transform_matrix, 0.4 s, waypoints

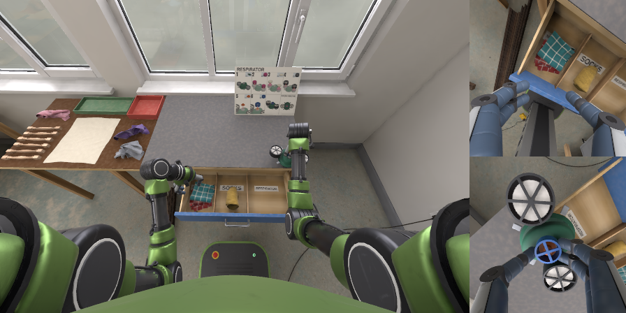R 602 -292 868, -1 0 -100, -85 53 1, 29, tips 0 -24 145, 12 23 146, -12 20 147. L 397 202 882, 1 0 -100, 40 -92 0, 56, tips 0 37 145, 12 -36 147, -12 -36 146. Base. Head 0 57. Camera 103 0 1601, 54 0 -84, 0 -100 0
right matrix: -0.534 -0.845 -0.012 0.602 -0.845 0.534 -0.001 -0.292 0.007 0.009 -1.000 0.868; gripper: 0.029; thumb: 0.000 -0.024 0.145; index: 0.012 0.023 0.146; middle: -0.012 0.020 0.147
left matrix: 0.918 0.397 0.006 0.397 0.397 -0.918 0.001 0.202 0.006 0.002 -1.000 0.882; gripper: 0.056; thumb: 0.000 0.037 0.145; index: 0.012 -0.036 0.147; middle: -0.012 -0.036 0.146
base: 0.000 0.000 0.000
head: 0.002 0.999

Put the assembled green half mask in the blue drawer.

right matrix: -0.758 -0.652 -0.007 0.468 -0.652 0.758 0.005 -0.209 0.002 0.008 -1.000 0.852; gripper: 0.014; thumb: 0.000 -0.010 0.141; index: 0.012 0.011 0.142; middle: -0.012 0.009 0.143
left thumb: 0.000 0.038 0.145; middle: -0.012 -0.036 0.147
